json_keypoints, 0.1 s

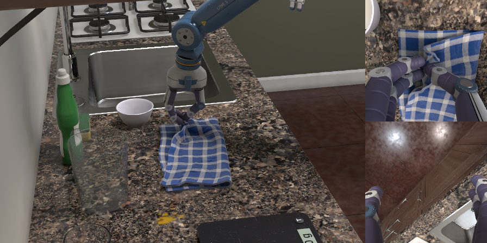R 662 -225 206, 0 0 -100, 0 100 0, 126, tips 0 -75 146, 12 74 147, -12 74 147. L 691 363 56, 16 -5 -99, -76 -65 -9, 0, tips 0 5 144, 12 -10 144, -12 -9 147. Camera -115 1414 733, 54 -70 -46, -80 -60 -3
{"right": {"points": [661.6, -224.6, 326.4, 661.9, -297.9, 206.6, 662.1, -151.8, 206.3], "thumb": [0.0, -74.9, 145.6], "index": [11.5, 73.6, 146.7], "middle": [-11.5, 73.6, 146.7]}, "left": {"points": [672.1, 369.4, 174.4, 683.5, 356.6, 55.2, 698.7, 369.5, 57.0], "thumb": [0.0, 4.7, 144.4], "index": [11.5, -9.8, 144.3], "middle": [-11.5, -9.3, 146.6]}}

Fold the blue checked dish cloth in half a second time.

{"right": {"points": [660.3, -224.8, 325.5, 660.2, -298.0, 205.6, 660.4, -151.9, 205.3]}, "left": {"points": [681.4, 367.8, 169.2, 695.5, 355.5, 50.2, 710.6, 368.4, 52.3], "thumb": [0.0, -22.2, 126.4], "index": [11.5, 6.4, 136.1], "middle": [-11.5, 15.6, 133.6]}}
